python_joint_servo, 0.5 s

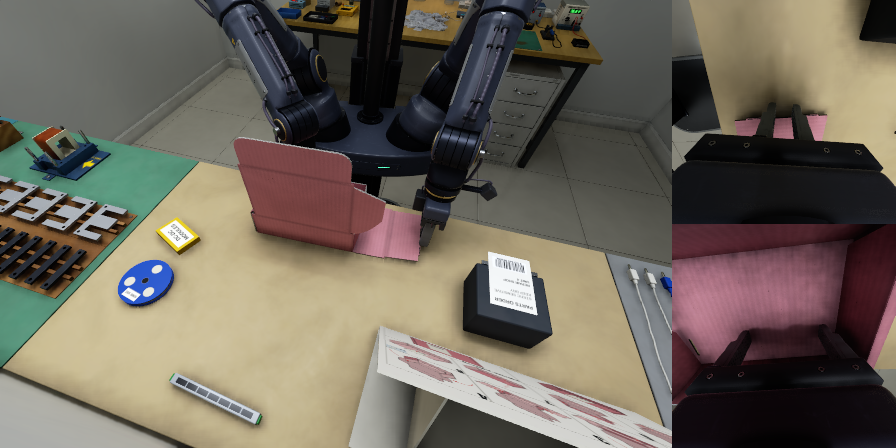R joints 5 33 22 114 -44 49 54, 404 -136 15, 0 0 -100, -10 -99 0, 98. L joints -26 35 -22 110 -14 33 99, 459 160 15, 14 -1 -99, 98 -17 14, 22. Torso joints 430. Base. Camera 906 6 554, -64 -8 -76, -14 99 2
right.servo_j([0.084, 0.583, 0.392, 1.994, -0.764, 0.858, 0.944])
right.gripper.move(0.098)
left.servo_j([-0.456, 0.603, -0.391, 1.915, -0.250, 0.579, 1.720])
left.gripper.move(0.022)
torso.move(0.430)
base.move(0.000, 0.000, 0.000)

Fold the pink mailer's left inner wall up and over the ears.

right.servo_j([0.081, 0.612, 0.373, 1.999, -0.790, 0.829, 0.963])
left.servo_j([-0.386, 0.570, -0.342, 1.933, -0.158, 0.553, 1.803])
torso.move(0.429)
